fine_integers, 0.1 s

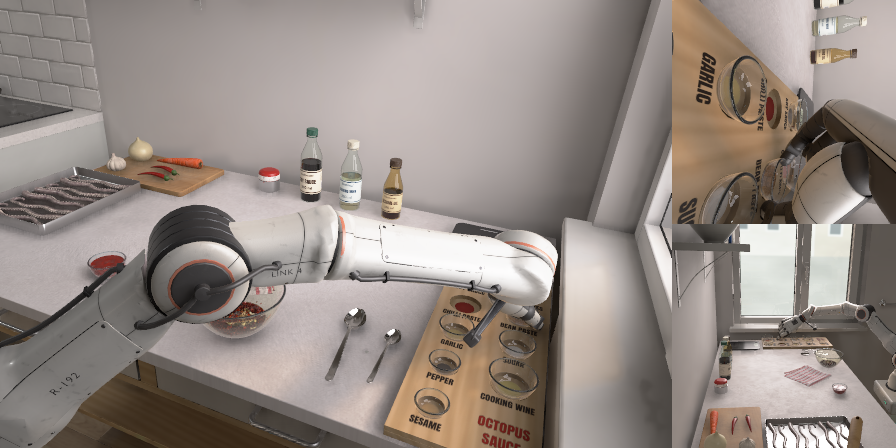R 757 -493 40, 55 -46 -70, 64 77 0, 35, tips 21 28 176, 21 104 178, 9 64 89, -15 61 80, -31 59 72. Base. Camera -87 -526 568, 81 40 -44, 46 -88 5
75718,-49290,4022,8151,22325,-3370,3480,2112,2794,17638,2148,10404,17795,875,6406,8875,-1457,6074,7973,-3110,5908,7210,0,0,0

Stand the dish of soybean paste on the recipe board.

75722,-49285,4071,8149,22323,-3371,1985,2162,3194,17588,2198,10004,17745,876,6329,8926,-1492,6116,7955,-3026,5871,7238,-4,-5,1
